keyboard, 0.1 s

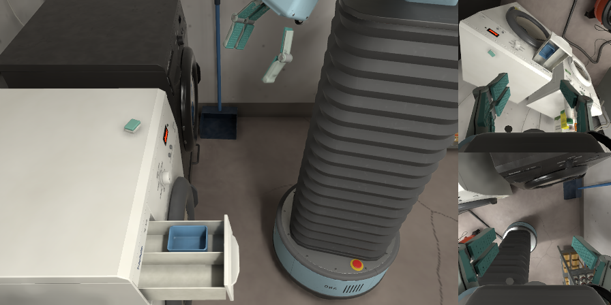R -39 381 1175, 0 100 0, 23 0 97, 120. L 40 326 544, -42 90 -10, 56 17 -81, 88. Camera 785, 0 71 70, 100 0 0

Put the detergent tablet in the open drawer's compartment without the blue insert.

L> a12 f4 w7 i5 q4 j1 x30
